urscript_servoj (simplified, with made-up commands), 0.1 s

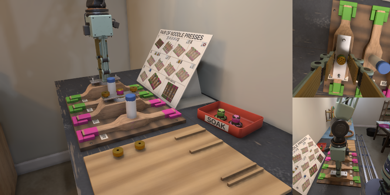R joints -17 35 127 0 17 18, 598 177 90, 0 0 -100, 0 -100 0, 41. Torso joints 146. Camera 398 -697 329, 38 85 -37, 90 -42 -3
servoj([-0.3021, 0.6168, 2.2228, -0.0020, 0.3017, 0.3062])
rq_move(196)
set_torso([0.146])

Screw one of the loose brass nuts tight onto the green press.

servoj([-0.3022, 0.6052, 2.2227, -0.0019, 0.3125, 0.3065])
rq_move(182)
